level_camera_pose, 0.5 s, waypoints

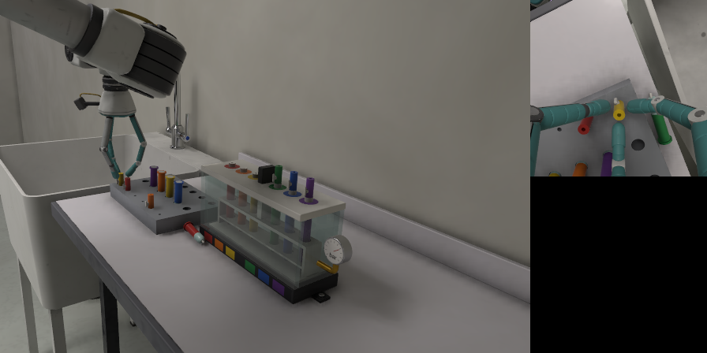R -341 343 1053, 0 100 0, 27 0 96, 22, tips 0 -17 199, 15 9 200, -15 8 199. Base. Camera 411, 2 30 95, 100 -5 0
R415586513500600500527500596022t500500500i500500500m500500500 B500500500

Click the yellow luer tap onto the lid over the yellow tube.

R415587513501600500527500596015t500504500i496497500m503498500
